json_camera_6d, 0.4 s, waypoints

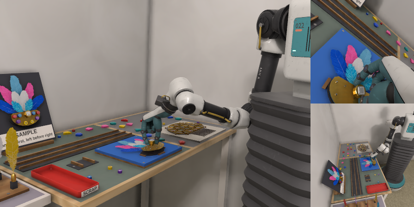R -12 135 1136, -4 98 18, -81 -13 57, 2, tips 3 35 124, 27 60 125, 6 45 70, -10 41 62, -22 41 55. Base. Camera 391, 4 -98 -18
{"arm": {"position": [-0.012, 0.135, 1.136], "rotation": [-0.586, 0.122, -0.801, -0.810, -0.133, 0.572], "gripper": 0.002, "thumb": [0.003, 0.035, 0.124], "index": [0.027, 0.060, 0.125], "middle": [0.006, 0.045, 0.070], "ring": [-0.010, 0.041, 0.062], "little": [-0.022, 0.041, 0.055]}, "base": [0.000, 0.000, 0.000]}

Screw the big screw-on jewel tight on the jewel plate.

{"arm": {"position": [-0.012, 0.135, 1.136], "rotation": [-0.586, 0.123, -0.801, -0.810, -0.132, 0.572], "gripper": 0.000, "thumb": [0.017, 0.044, 0.121], "index": [0.019, 0.051, 0.122], "middle": [0.006, 0.045, 0.070], "ring": [-0.010, 0.041, 0.062], "little": [-0.021, 0.041, 0.055]}, "base": [0.000, 0.000, 0.000]}
